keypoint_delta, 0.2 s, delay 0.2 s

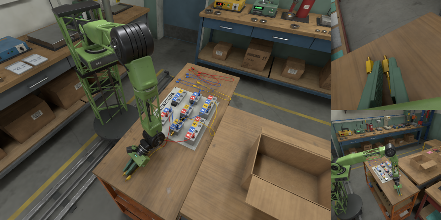R -210 874 376, -61 55 -57, -69 0 73, 13. Base. Camera 883, 0 73 68, 100 0 0

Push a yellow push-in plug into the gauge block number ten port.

R501476502492501509510502491 B500500500
